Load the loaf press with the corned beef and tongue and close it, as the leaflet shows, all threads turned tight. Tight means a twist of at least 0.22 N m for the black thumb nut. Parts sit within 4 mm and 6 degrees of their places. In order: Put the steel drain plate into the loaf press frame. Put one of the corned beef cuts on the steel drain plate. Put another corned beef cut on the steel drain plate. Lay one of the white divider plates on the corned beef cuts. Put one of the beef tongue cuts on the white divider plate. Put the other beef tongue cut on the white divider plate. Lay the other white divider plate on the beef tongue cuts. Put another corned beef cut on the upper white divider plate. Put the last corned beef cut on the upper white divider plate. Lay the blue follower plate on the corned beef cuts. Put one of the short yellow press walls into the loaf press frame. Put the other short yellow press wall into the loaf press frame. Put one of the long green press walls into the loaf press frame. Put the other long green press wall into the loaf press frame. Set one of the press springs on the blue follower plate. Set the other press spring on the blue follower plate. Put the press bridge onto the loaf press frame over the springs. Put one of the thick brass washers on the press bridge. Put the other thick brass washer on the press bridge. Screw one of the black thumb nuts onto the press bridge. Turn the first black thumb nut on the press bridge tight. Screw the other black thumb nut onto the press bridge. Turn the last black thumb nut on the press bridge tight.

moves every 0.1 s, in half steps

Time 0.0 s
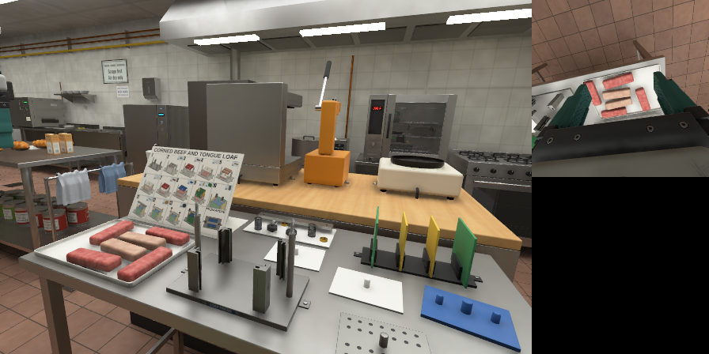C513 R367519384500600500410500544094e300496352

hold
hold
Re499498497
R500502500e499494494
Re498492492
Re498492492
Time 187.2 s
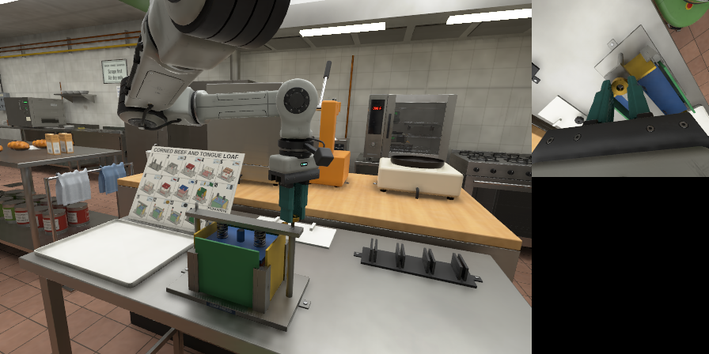C513 R517554381501600500420501440024e437496402

R500526500
R500522500e499506497
R501516498e500502500
R501508498
hold
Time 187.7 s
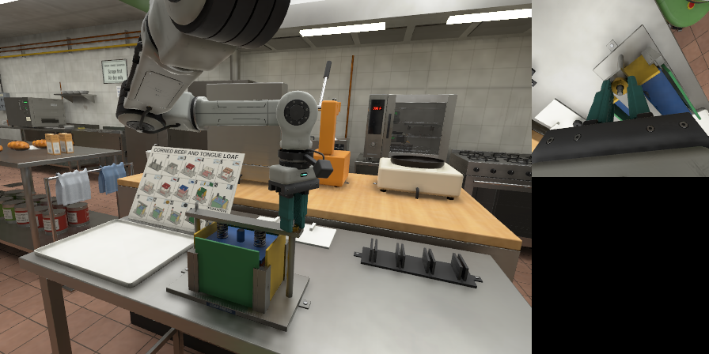C513 R518558381501600501420501440024e437498401

hold
R498500499499500502514
hold
R500500500500500500500
hold
hold
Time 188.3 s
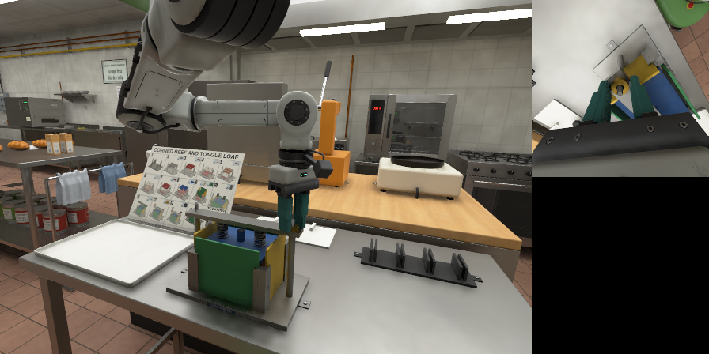C513 R517558381500600500420500440035e437498401

hold
hold
hold
R500488500
R500470500
R502456513
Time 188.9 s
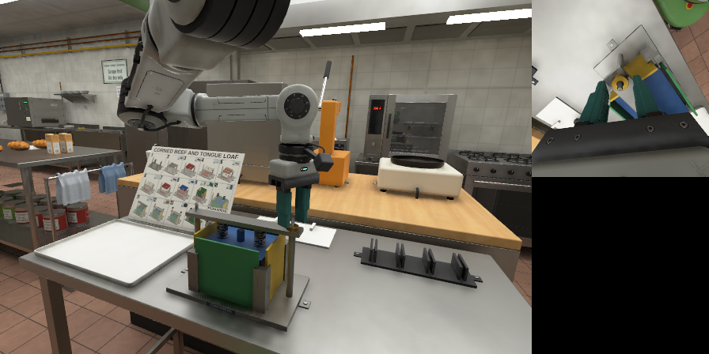C513 R517554381500600500420501440038e437497402

R503454537
R502472565
R503502586e490478501
R506524597e494488501
R505532602e503498502
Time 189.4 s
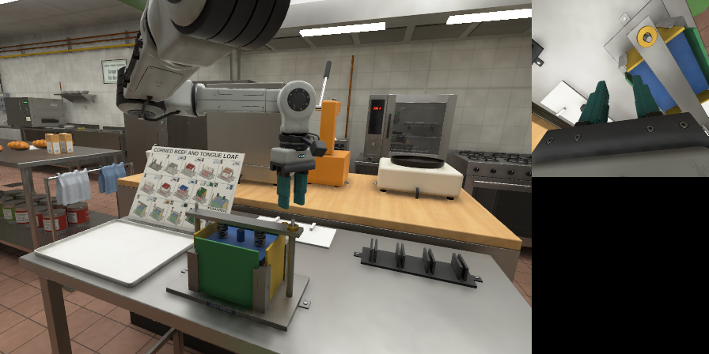C513 R519553402500600500420500440038e436491403

R506534600e509504505
R505536599e514506508
R506536600e520508513
R507538599e527512514
R506540597e530512516
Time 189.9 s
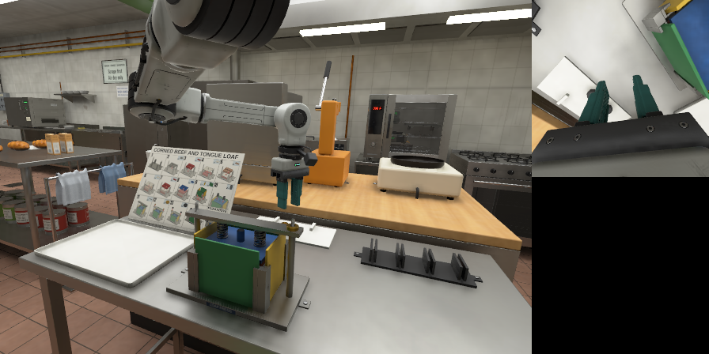C513 R520562428500600500420500440038e440492406

R506540597e536514518
R506540597e538512519
R507540599
R507542596
R507544596
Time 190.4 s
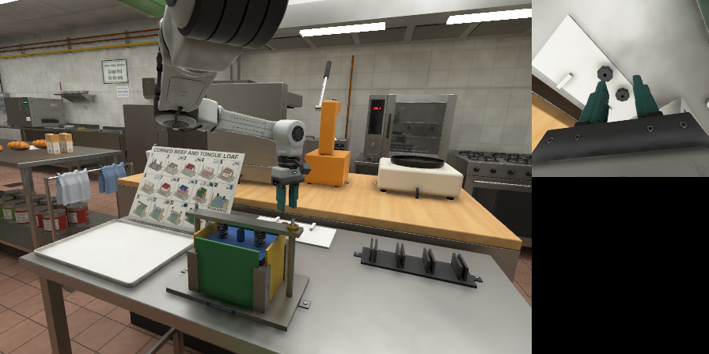C513 R521573454500600499420500440038e452496411

R507546596
R507548596e574516522
R506548593e582512523
R508550587e593514520
R505548569
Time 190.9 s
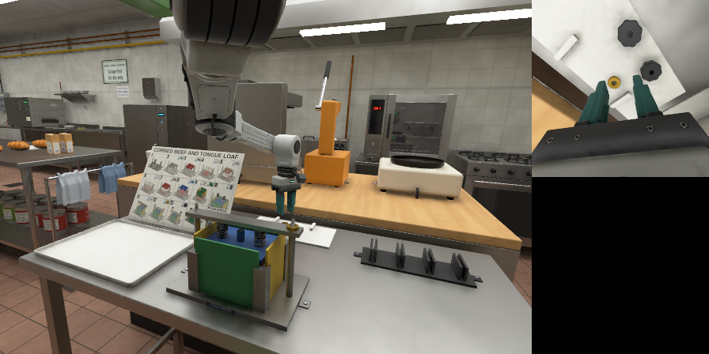C513 R523586478500600499420500440038e472501416

R503540544
R502528523
hold
R502504501
R500500500
hold
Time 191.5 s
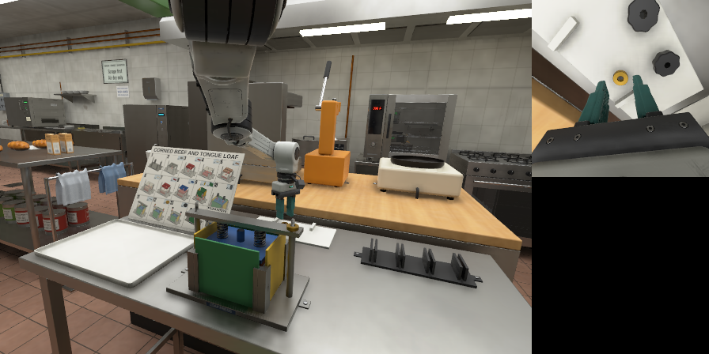C513 R523591483500600500420500440038e482503417

R500508500
R500524500
R500534500
R498534499
R498524499500500500462
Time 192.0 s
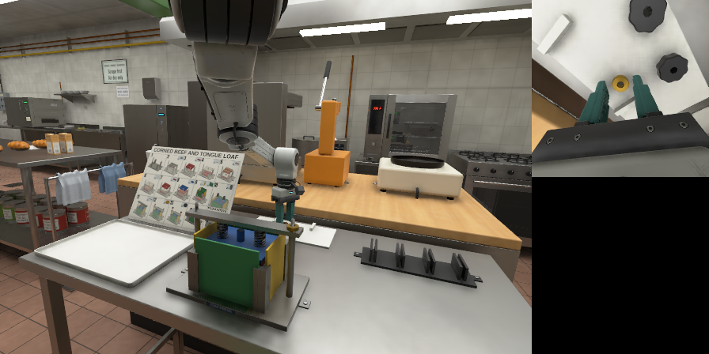C513 R523597483500600500420500440038e487506416

R500512500
R500504500
hold
hold
hold
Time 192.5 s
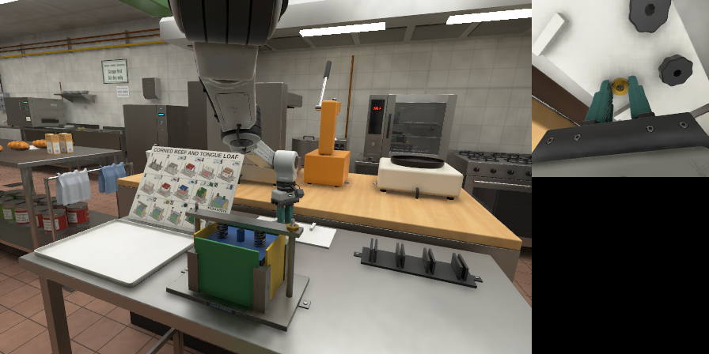C513 R523599483500600500420500440025e488507415

hold
hold
hold
R500478500
R498454496
R482440480
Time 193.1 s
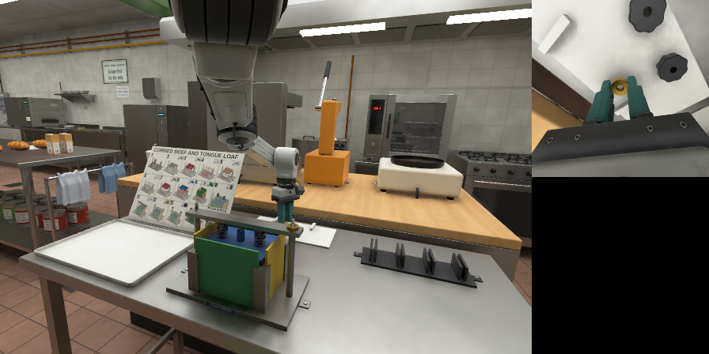C513 R523594483500600500420500440024e484505416

R467440458e394474496
R452442440e382472486
R444442428
R439444420
R438448417
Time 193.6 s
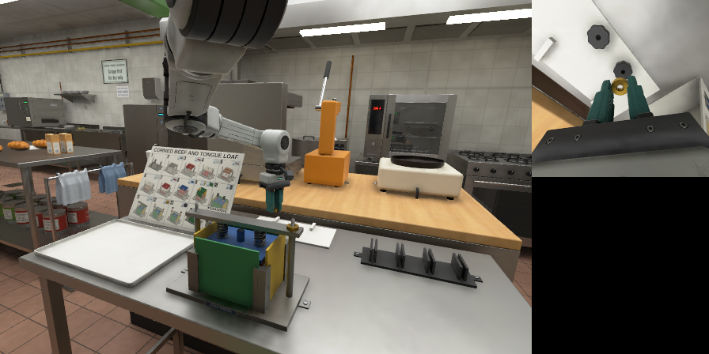C513 R511579467500600501420501440024e453499411

R438450417e404472457
R437450419
R435450418
R436452416
R435454418e422470436
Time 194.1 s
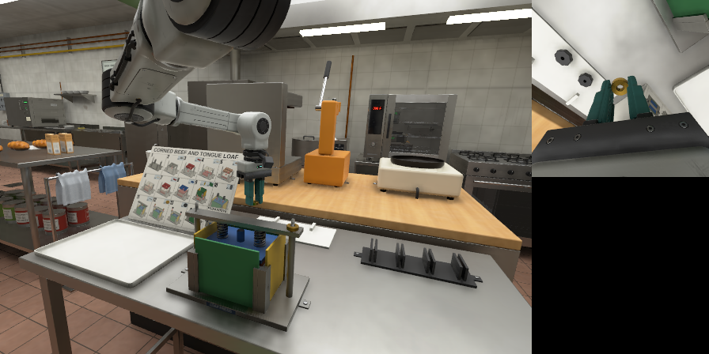C513 R494566446501600501420501440024e429492396

R435454418e428464434
R436454416
R436456416
R434456417
R435458415e443466406
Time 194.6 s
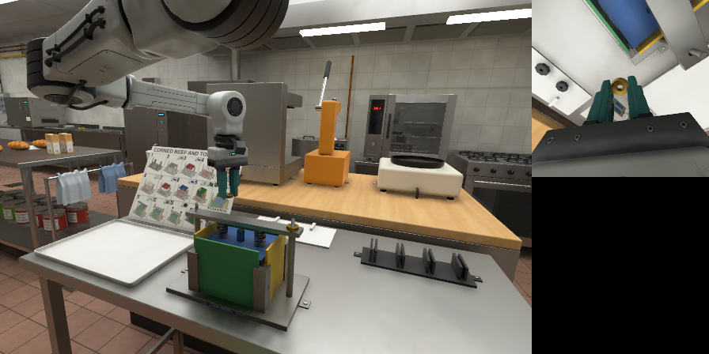C513 R477554424500600501420501440024e410484376

R435464415e449460403
R436472416
R448490435
R469510460
R487518483
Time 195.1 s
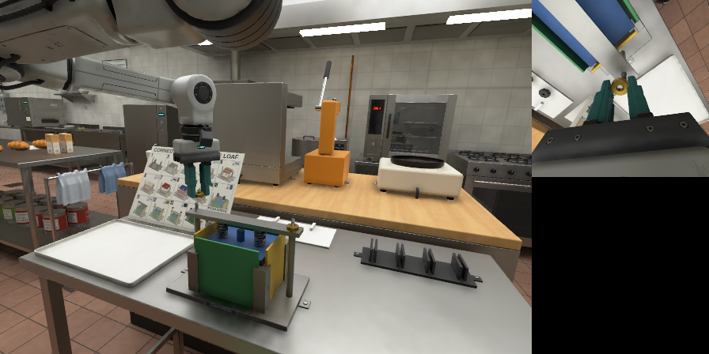C513 R463550406501600500420501440024e400479353

hold
hold
R500500500
R500502500
R499504502
